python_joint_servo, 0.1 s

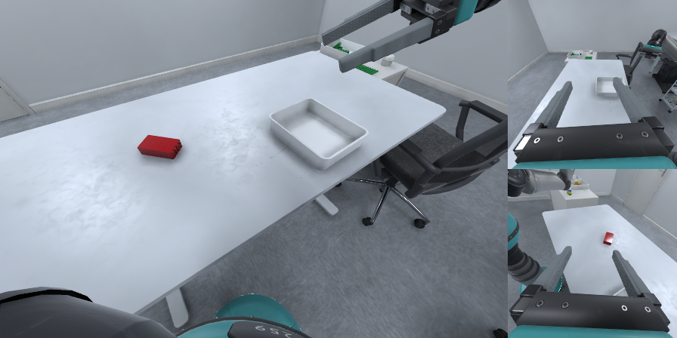R joints 76 38 -45 81 -52 90 -55, 421 -42 352, -20 87 -45, 97 25 5, 80. L joints 39 71 29 108 -72 87 -2, 359 319 492, 77 -57 -28, -59 -81 4, 80. Torso joints 160. Camera 85 16 455, 62 13 -77, 21 -98 0
right.servo_j([1.331, 0.661, -0.779, 1.417, -0.914, 1.564, -0.954])
right.gripper.move(0.080)
left.servo_j([0.674, 1.233, 0.512, 1.880, -1.257, 1.520, -0.043])
left.gripper.move(0.080)
torso.move(0.160)

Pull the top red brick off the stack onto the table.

right.servo_j([1.305, 0.636, -0.825, 1.431, -0.982, 1.556, -0.984])
left.servo_j([0.582, 1.183, 0.562, 1.997, -1.404, 1.490, 0.090])
